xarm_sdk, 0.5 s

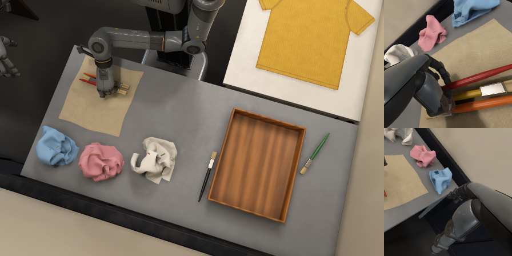R 407 -409 202, 0 0 -100, 91 42 0, 96, tips 17 -13 122, 29 106 123, 6 107 125, -18 107 121. L 368 -112 25, 1 0 -100, -96 -28 -1, 2, tips 17 -32 107, 25 -56 109, 6 -44 65, -13 -42 58. Base. Camera 647 347 1165, -19 -6 -98, -30 95 0
right.set_servo_cartesian([407.0, -409.1, 201.6, -179.8, -0.2, 115.0])
right.set_gripper_position(850)
right.move_thumb(16.9, -12.7, 121.9)
right.move_index(29.1, 106.0, 123.5)
right.move_middle(5.6, 107.0, 124.6)
right.move_ring(-18.0, 106.8, 121.1)
left.set_servo_cartesian([367.9, -112.2, 24.8, -179.7, -0.1, -73.8])
left.set_gripper_position(15)
left.move_thumb(17.4, -31.7, 107.1)
left.move_index(24.7, -55.7, 108.8)
left.move_middle(5.6, -44.1, 64.9)
left.move_ring(-13.5, -42.0, 57.6)
base.move(0.0, 0.0, 0.0)

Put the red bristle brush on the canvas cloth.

right.set_servo_cartesian([407.0, -409.0, 201.4, -179.8, -0.3, 115.0])
left.set_servo_cartesian([367.1, -112.9, 20.0, -179.7, -0.1, -74.3])
left.set_gripper_position(0)
left.move_thumb(18.7, -35.5, 105.5)
left.move_index(24.8, -52.4, 107.2)
left.move_middle(5.6, -44.1, 65.6)
left.move_ring(-13.4, -42.0, 57.5)
